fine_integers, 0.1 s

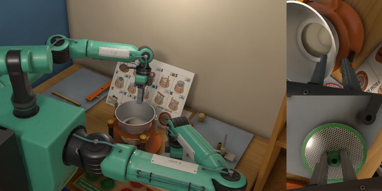R 393 -409 43, 0 1 -100, -93 -36 0, 22. L 562 -170 183, -34 -7 -94, 92 19 -35, 26. Base. Camera -575 -683 1108, 74 33 -58, 42 -91 3
39326,-40932,4349,-25913,17679,43,2238,56240,-16953,18260,-18226,-22402,3973,2649,0,0,0

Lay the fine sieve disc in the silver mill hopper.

39730,-39938,8939,-25923,17678,41,21,56726,-16571,20367,-18060,-22433,3941,4649,-1,3,0
